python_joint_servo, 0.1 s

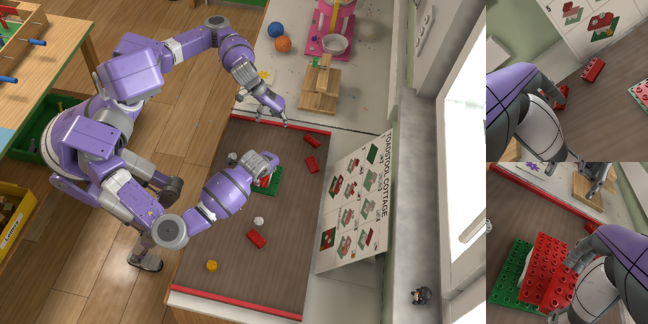R joints 108 33 -66 95 88 -70 -18, 544 -15 104, 0 0 -100, 27 96 0, 57, tips 15 11 125, 23 83 125, 6 84 125, -10 42 56. L joints 115 61 -73 123 58 -81 61, 529 199 130, 0 0 -100, -100 0 0, 56, tips 15 2 125, 15 -95 125, 6 -43 74, -10 -40 66. Torso joints 293. Base. Camera 664 -801 1290, -13 56 -81, 97 24 0
right.servo_j([1.885, 0.574, -1.155, 1.660, 1.528, -1.221, -0.307])
right.gripper.move(0.057)
right.move_thumb(0.015, 0.011, 0.125)
right.move_index(0.023, 0.083, 0.125)
right.move_middle(0.006, 0.084, 0.125)
right.move_ring(-0.010, 0.042, 0.056)
left.servo_j([2.005, 1.060, -1.275, 2.150, 1.014, -1.421, 1.072])
left.gripper.move(0.056)
left.move_thumb(0.015, 0.002, 0.125)
left.move_index(0.015, -0.095, 0.125)
left.move_middle(0.006, -0.043, 0.074)
left.move_ring(-0.010, -0.040, 0.066)
torso.move(0.293)
base.move(0.000, 0.000, 0.000)

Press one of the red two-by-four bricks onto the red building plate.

right.servo_j([1.879, 0.492, -1.160, 1.636, 1.564, -1.245, -0.394])
right.gripper.move(0.043)
right.move_thumb(0.018, 0.053, 0.113)
right.move_index(0.022, 0.062, 0.123)
right.move_middle(0.006, 0.062, 0.120)
left.move_index(0.016, -0.095, 0.125)
left.move_middle(0.006, -0.044, 0.073)
left.move_ring(-0.010, -0.041, 0.065)
